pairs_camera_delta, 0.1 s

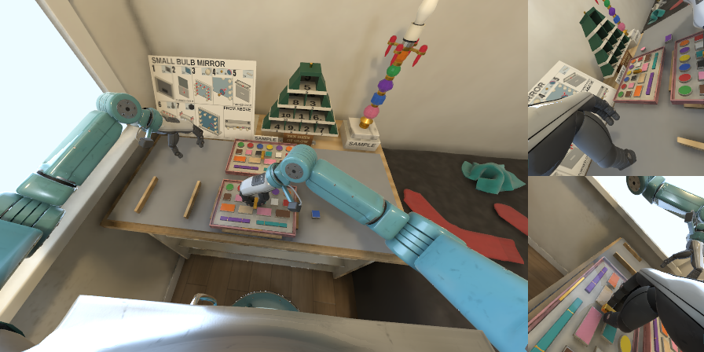R -29 82 575, -1 57 82, -99 -12 7, 8, tips 15 33 124, 21 55 126, 4 56 125. L -247 -91 622, 0 59 81, -72 56 -41, 60, tips 15 -10 124, 21 -84 125, 4 -84 125. Base. Head 4 54. Camera 1330, 0 -59 -81

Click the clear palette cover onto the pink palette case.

R: position x=+1 y=+0 z=+1 rotation rx=+0.1 ry=-0.3 rz=+0.3 grip=+3 thumb thumb_x=+0 thumb_y=-2 thumb_z=+0 index index_x=+0 index_y=+2 index_z=+0 middle middle_x=+0 middle_y=+2 middle_z=+0 | L: position x=+0 y=-1 z=-1 grip=+1 thumb thumb_x=+0 thumb_y=+0 thumb_z=+0 index index_x=+0 index_y=+0 index_z=+0 middle middle_x=+0 middle_y=+0 middle_z=+0 | base forward=+0 left=+0 turn_left=+0.0 | head pan=+0.1 tilt=-0.1
